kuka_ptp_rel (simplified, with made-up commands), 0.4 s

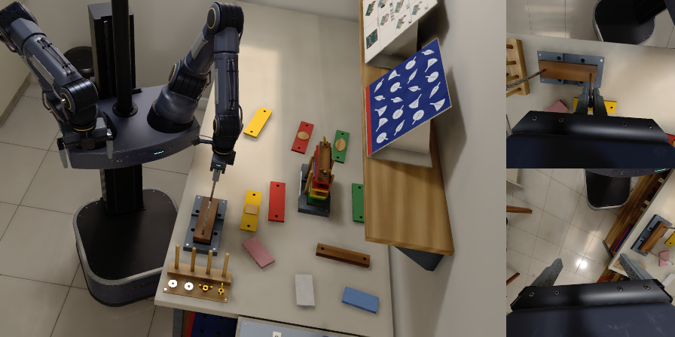R joints -9 6 6 96 -20 84 18, 391 -213 382, 0 0 -100, 0 100 0, 110. L joints -23 24 -21 116 -11 44 71, 397 184 180, -1 -7 -100, -86 51 -3, 7. Torso joints 568. Base. Camera 1502 -373 1535, -59 37 -72, 41 90 13

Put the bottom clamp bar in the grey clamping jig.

L: PTP_REL {A1 0.21, A2 1.06, A3 -0.14, A4 0.04, A5 0.10, A6 -0.83, A7 0.39}
L: GRIP(0.3)
